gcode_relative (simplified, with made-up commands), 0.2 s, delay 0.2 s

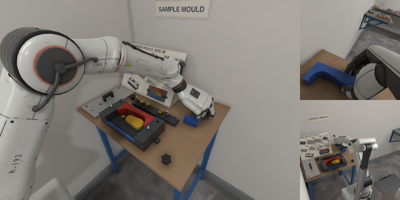R 783 -113 37, 34 2 -94, 7 -100 0, 28, tips 21 41 176, 34 90 178, 9 90 178, -14 61 79, -31 60 72. Base. Camera 226 -292 525, 60 54 -59, 64 -77 -6

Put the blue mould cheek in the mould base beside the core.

G91 G1 X-0.5 Y-0.5 Z-0.5 A0.0 B0.0 C0.0 S28.9
M100 (thumb) -3.3 -31.7 10.2
M100 (index) 1.9 17.4 5.1
M100 (middle) 0.9 14.7 5.6
